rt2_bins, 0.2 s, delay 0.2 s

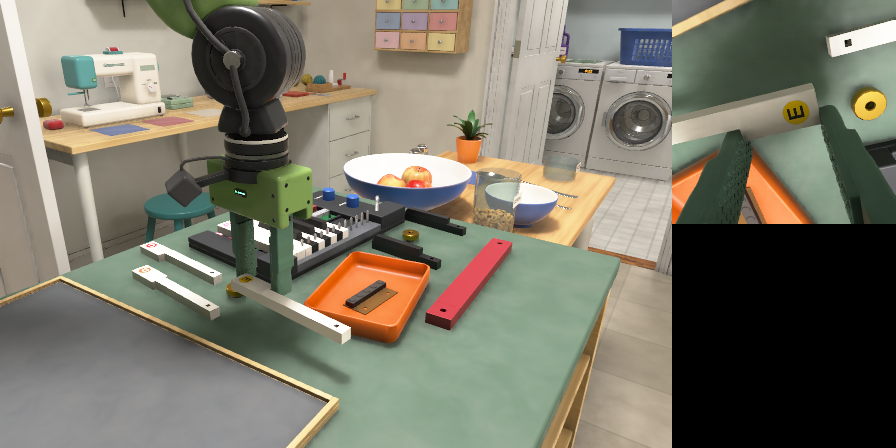R 797 -65 884, 0 0 -100, -81 59 0, 46. Camera 910 -559 1158, -6 93 -37, 100 7 1

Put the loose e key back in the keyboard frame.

0 127 168 132 128 128 128 164
